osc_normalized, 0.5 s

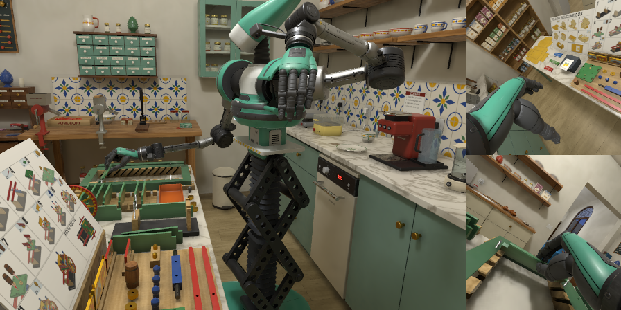R 575 -313 930, 70 -8 -71, 70 -15 70, 2, tips 16 37 124, 24 54 126, 7 55 125, -10 43 56, -22 42 51. L 235 567 1279, 1 0 -100, -57 -82 -1, 96, tips 15 12 123, 21 -106 124, 4 -106 125, -13 -107 122, -28 -104 102. Base. Camera 613 1180 1366, -37 -89 -25, -92 38 2

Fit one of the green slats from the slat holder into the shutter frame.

[0.111, -0.039, -0.124, 0.002, -0.048, 0.013, 1.00, 0.000, 0.000, 0.000, 0.000, 0.000, 0.000, 0.000, 0.000, 0.000, 0.000, 0.000, 0.000, 0.000, 0.000, 0.000, 0.000, 0.000, 0.000, 0.000, 0.000, 0.000, -1.00, 0.000, 0.000, 0.000, 0.000, 0.000, 0.000, 0.000, 0.000, 0.000, 0.000, 0.000, 0.000, 0.000, 0.000, 0.000, 0.000, 0.000, 0.000]
